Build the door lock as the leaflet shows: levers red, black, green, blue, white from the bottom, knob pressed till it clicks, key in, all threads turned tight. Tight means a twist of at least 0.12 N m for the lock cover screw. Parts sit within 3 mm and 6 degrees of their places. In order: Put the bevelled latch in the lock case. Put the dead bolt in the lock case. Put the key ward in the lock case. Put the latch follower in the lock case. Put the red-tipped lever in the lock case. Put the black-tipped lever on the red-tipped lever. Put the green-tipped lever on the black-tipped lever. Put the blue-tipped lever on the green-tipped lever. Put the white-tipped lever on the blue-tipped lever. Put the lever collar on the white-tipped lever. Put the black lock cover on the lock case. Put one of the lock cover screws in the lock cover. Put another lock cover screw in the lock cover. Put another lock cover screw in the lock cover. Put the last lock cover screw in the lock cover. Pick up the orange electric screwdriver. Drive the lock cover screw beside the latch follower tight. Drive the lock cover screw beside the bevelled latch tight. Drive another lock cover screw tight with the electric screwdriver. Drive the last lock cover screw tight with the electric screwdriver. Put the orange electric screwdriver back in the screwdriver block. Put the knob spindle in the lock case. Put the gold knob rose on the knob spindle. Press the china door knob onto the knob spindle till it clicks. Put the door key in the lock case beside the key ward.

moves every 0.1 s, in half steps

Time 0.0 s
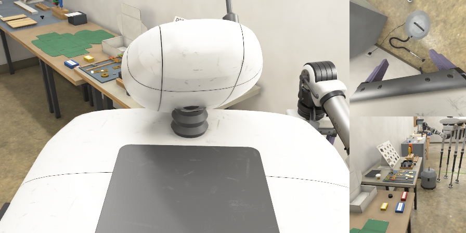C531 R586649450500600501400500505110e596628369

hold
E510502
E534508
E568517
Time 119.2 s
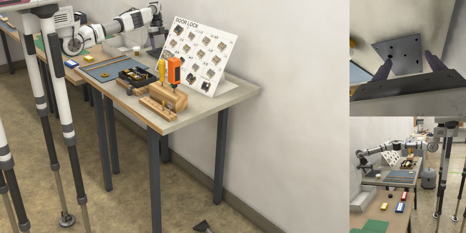C531 R482695773514596474579505561088e451630700

R500516500
R499514502
R500512500
R500506500
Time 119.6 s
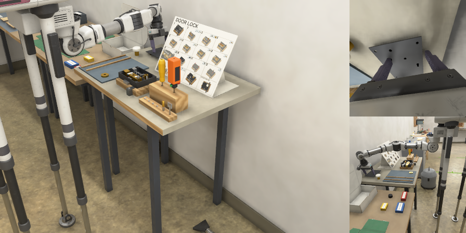C531 R482698773514596474579505561088e451632701

hold
R500500500500500500496
hold
R498500499500500500492
hold
R498500499
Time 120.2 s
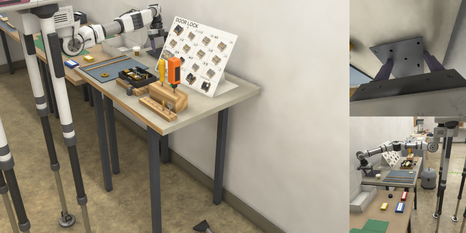C531 R482698773514596474579505561081e451632701

hold
hold
R500500500500500500490
hold
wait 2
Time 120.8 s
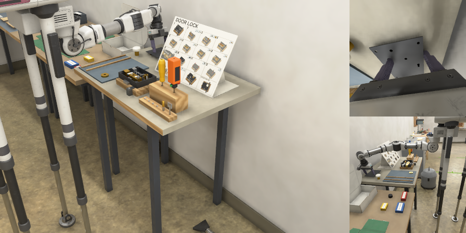C531 R482698772514596474579505561080e452632700

R500492500507500501500
R500484497516500502500
R501472496528500504500
R502464491536500506500
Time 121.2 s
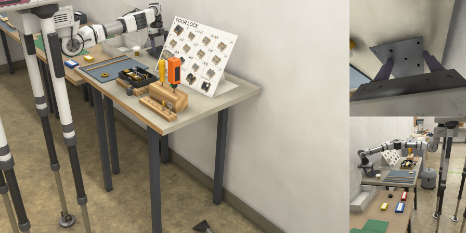C531 R482695772513598485579499562080e458629693

R501460488541500506500
R500460484541500506500
R501456483541500506500
R502454478541500506500
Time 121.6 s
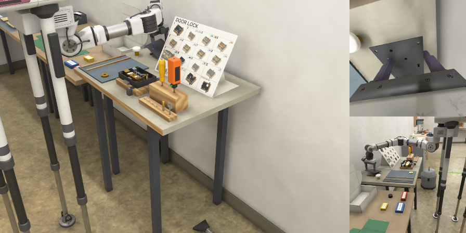C531 R482687770509598515579484559080e471625671

R503454474541500506500
R504456472541500506500
R503456470541500506500
R503458467541500506500
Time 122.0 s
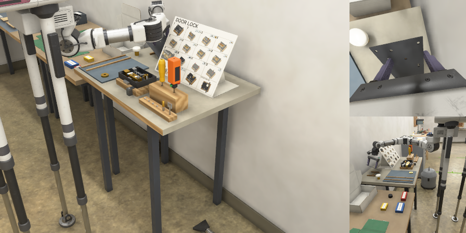C531 R483678764505590544580470552080e477627648

R503460467538500507500e508544405
R503462470533500506500e502542416
R502456481522500504500
R500446490509502502500
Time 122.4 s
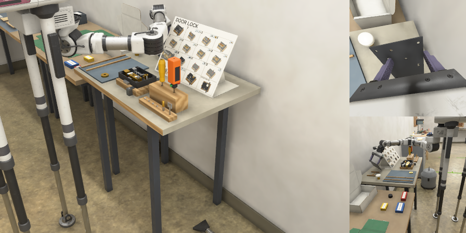C531 R484670758502577564581462544080e478634631

R489444489502514501500
R479450478500528503500
R467462467502542507500
R462474458503552510500
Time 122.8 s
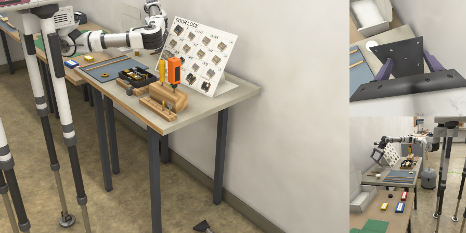C531 R480659754512576563589463528080e477626627

R456484453504556508500
R453488450502556507500e493462487
R451492449501556508500e496472499
R454494449503558510500e495470509
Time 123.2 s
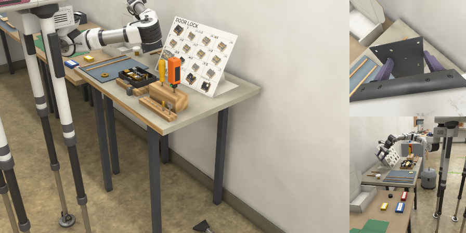C531 R470657744532576557594469490080e476618624

R454494449503558510500
R454492449504558508500
R457492448504558508500
R461494446503558510500
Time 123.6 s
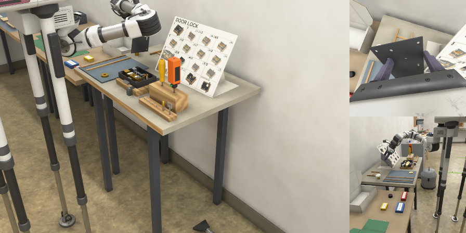C531 R461656733548577543584475451080e475611628

R464494442503558510500
R468492440501558508500
R472492438503558505500
R479492436506560502500
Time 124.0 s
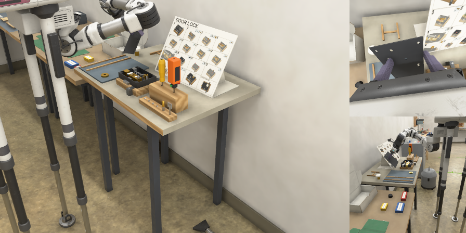C531 R454654721557579523558482421080e473605634

R482492432507560501500
R489490430507558501500
R493492428507558498500e484462498
R498492425507558498500e475446483
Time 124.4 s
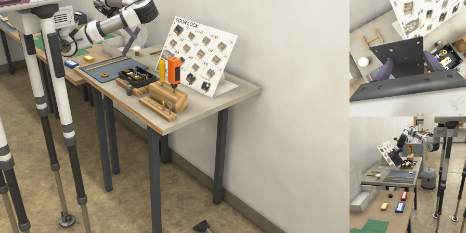C531 R451653707563578503521487403080e471599635

R499490423507560498500
R500490422508560499500
R502492423508558499500
R502492423507558498500
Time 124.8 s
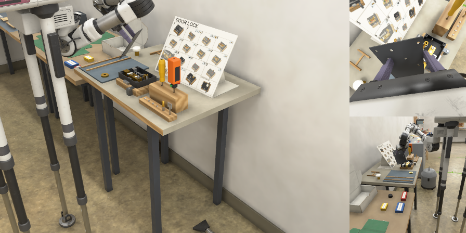C531 R451652691561577482479494402080e468592629

R499492420507558498500
R499496420508558496500
R498502425510558497500
R498508435508554499500e487500452
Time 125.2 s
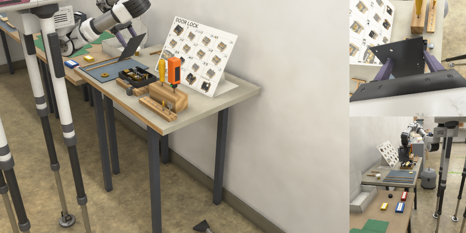C531 R451651675551578463442500419080e464590618

R498520450506542499500e494508465
R499532466504528498500e500512480
R499530482501514498500
R498522493
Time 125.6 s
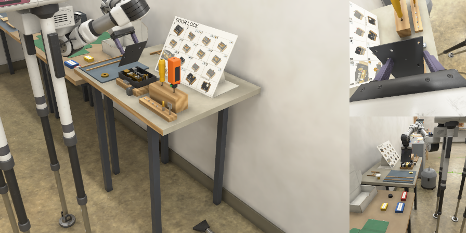C531 R451657667542579455425503434080e464592613

R497510500
hold
hold
hold
hold
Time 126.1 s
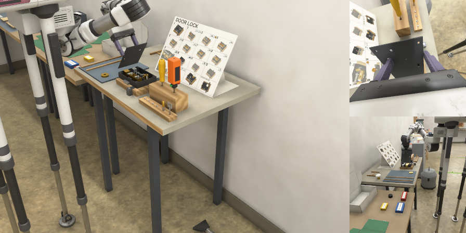C531 R451658667542579455425503434080e464592614

R504506495506500505500
R507516491514500508500
R512528484523500516500e487540419
R514536483528500522500e470536395
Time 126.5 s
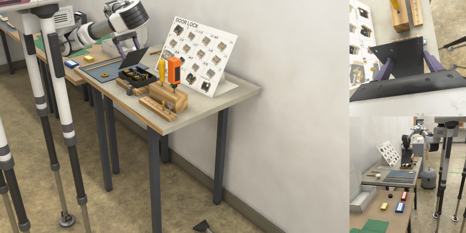C531 R453663664535587465425504434080e463597604

R516538480533500526500e458552381
R515536481535500527500e457576383
R514536483535500527500e454590390
R512536484535500527500e448598404
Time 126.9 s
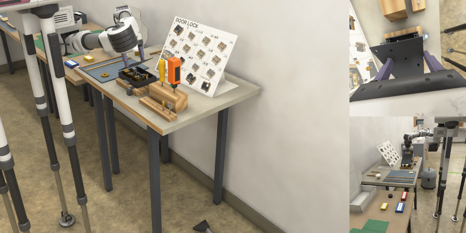C531 R456671660517598487424505435080e455611580

R510536487535500527500
R509538489535500527500
R506538492533502526500
R505532494530502523500
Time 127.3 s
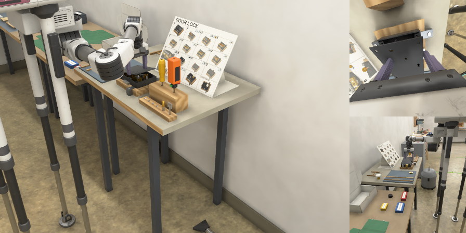C531 R458680658497599511423505437080e443632565

R502522497522500517500
R501514498513500510500
hold
R500500500502500501500
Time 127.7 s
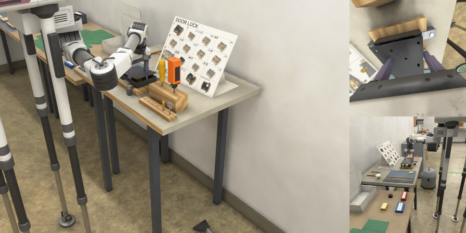C531 R458682658491598519422505437080e438640561

hold
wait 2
R499500502503500500500
R497504500
R497504500503500502500
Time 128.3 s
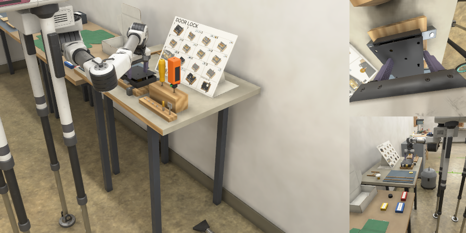C531 R458683658491598520422506437080e437641561

R498502499502500507500
R500502500503500510500
R500502500504500508500
R500502500502500507500
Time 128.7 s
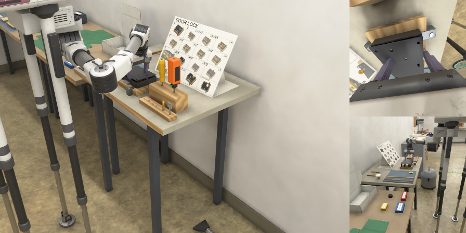C531 R458684657486597522422502437080e437643561

R500502500503500505500
R499502502503500505500
R499502502
R499500502500500503500
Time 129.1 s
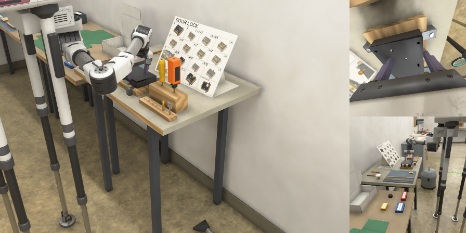C531 R458685657483596523422501437080e436644561

hold
hold
R497502500500500500510
R497502500500500500504
hold
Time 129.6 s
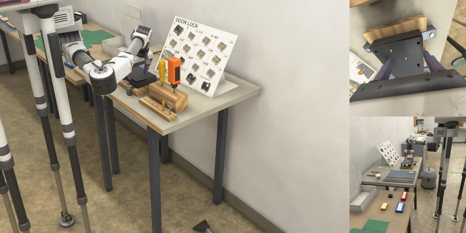C531 R458685657483596523422501437080e436644561

hold
hold
R500500500
R500498500
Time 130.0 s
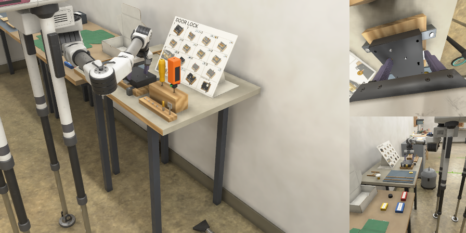C531 R458685658483596523422501437084e436644561

R500494500
R500486500
R500478500
R500480500
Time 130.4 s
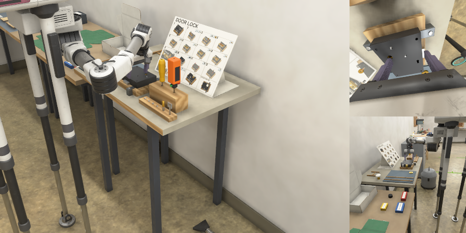C531 R458682658483596523422501437084e437643561

R500490500
hold
hold
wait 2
R502482494498498499460
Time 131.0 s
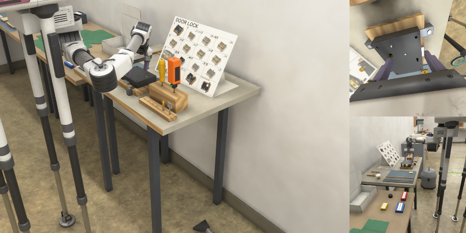C531 R458681658482596523422501437084e437642561

R505466481497494498460
R516460444492480491460e478478486
R527466407485464486500e457458471
R535470380482452481460e430424463
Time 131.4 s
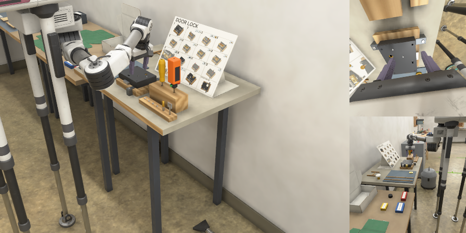C531 R461674647486598515432501427062e432636558

R537478374482448478460e412420459
R535500387484452478471e421466468
R529530411489460481500e434514474
R519562446494476488500
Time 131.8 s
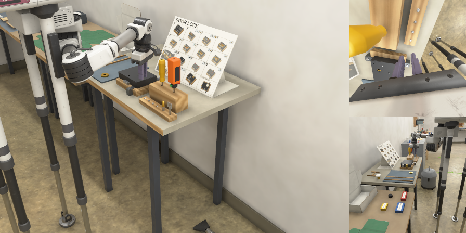C531 R468673624498600502459500409019e416629551

R508578473497490495500
R501566493
R500544500e498548499
R500522503e503536502
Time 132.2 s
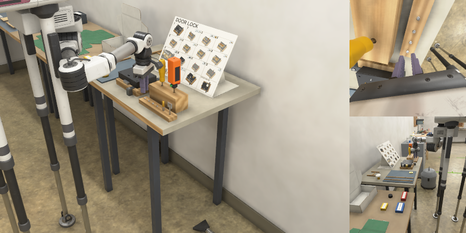C531 R469687620500600500464500407019e413637550

hold
R500500500
hold
hold
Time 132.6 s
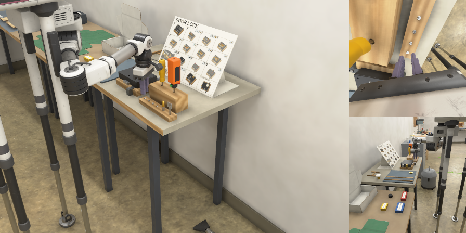C531 R469688620500600500463500407019e413639550

hold
Re500512500
Re503532505
Re502544504
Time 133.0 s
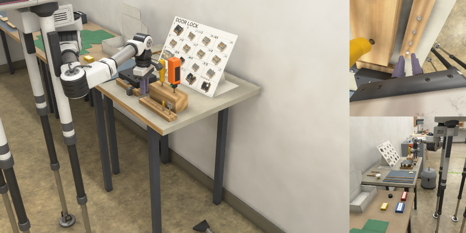C531 R469688620500600500463500407019e413642550

Re505550509
R501516498
R503536500
R501542498e492532504
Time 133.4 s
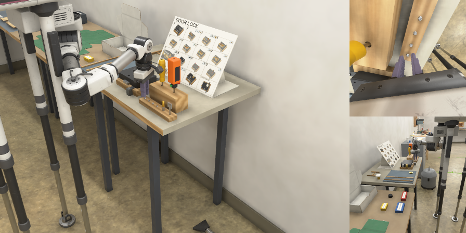C531 R469692620500600500463500407019e413650551

R500530500e494542508
R500516500
hold
R500502500
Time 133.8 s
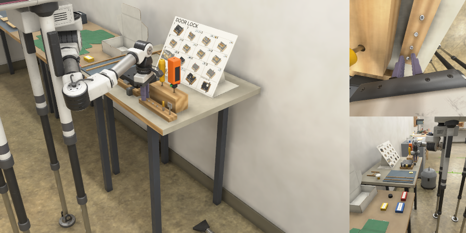C531 R469696620500600500463500407019e412655552

R500500500500500500482
hold
hold
hold
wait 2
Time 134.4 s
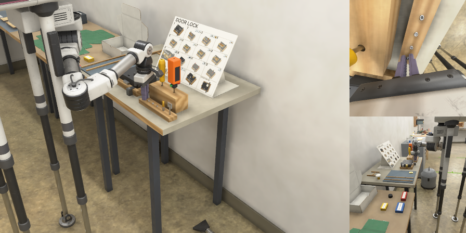C531 R469695620500600500463500407008e412655552

hold
hold
R500486500e502476494
R500470500e506444489
R496442505e510394485
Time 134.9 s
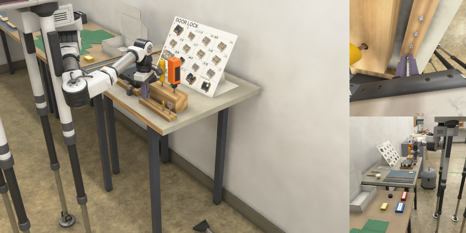C531 R469693620500600500463500407008e413650551

R491422518500496500500
R479428550500474500500
R468448577502450501500
R459466592502438501500e566440526
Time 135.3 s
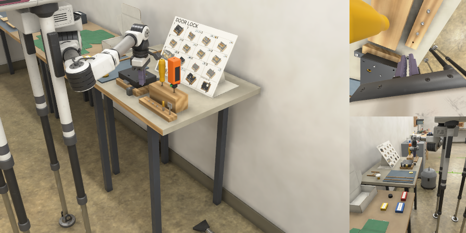C531 R465679629500600500480500402008e421635552

R459480592502442501500e571448533
R467504571502456501500
R480524545502472501500
R492528519
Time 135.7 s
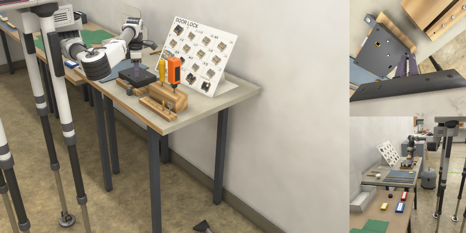C531 R459678644500600500513500401008e433629558

R498522506500496500500
R500512500
hold
hold
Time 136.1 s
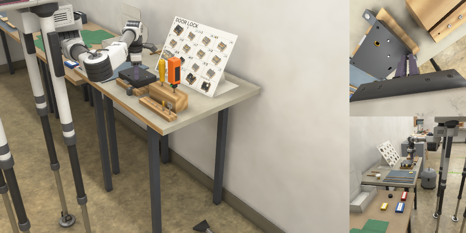C531 R458681645500600500515500401008e434631559

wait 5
R501502498
R501506498
R500508500
R500508500
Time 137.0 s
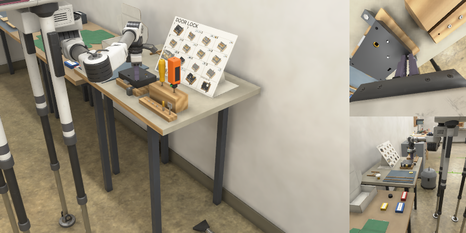C531 R459682645500600500515500401008e434631558

R500508500
R500508500
R500506500
hold
hold
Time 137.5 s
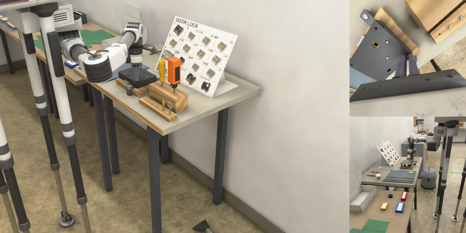C531 R459683645500600500515500401008e433632558

R500504503
R500502503
hold
R500500500
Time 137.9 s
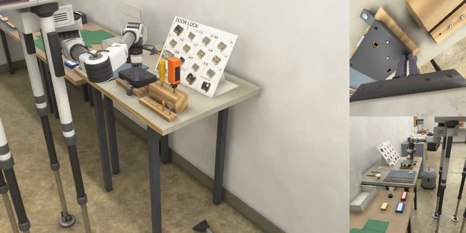C531 R459683645500600500515500401008e434632559

R498500499
hold
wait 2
R500502500
R500504500
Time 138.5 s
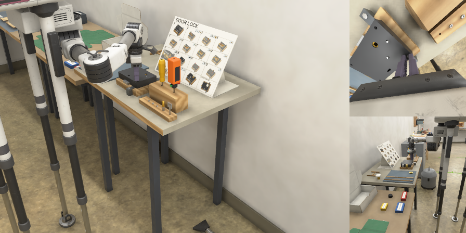C531 R458683645500600500515500401008e433632558

R500504500
hold
R501500498
hold
R501500498500500500510
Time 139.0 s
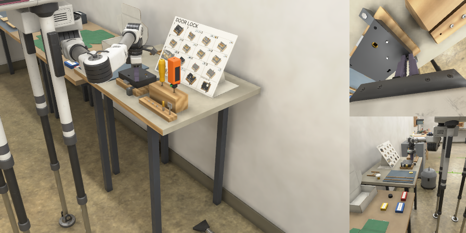C531 R458684645500600500515500401008e433632558

R501500498500500500505
hold
hold
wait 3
R500500500
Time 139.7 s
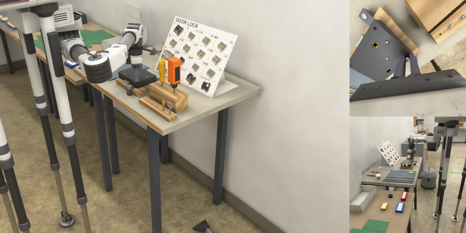C531 R459684645500600500515500401013e433632558

hold
hold
R500488500
R501478498
R501482498e503512500
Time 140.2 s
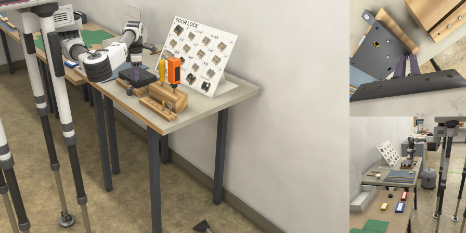C531 R459681645500600500515500401013e433631558

R500492500e506542502
Re509554507
R499498494500504500505e499540502
R497492468500520500500e460488476
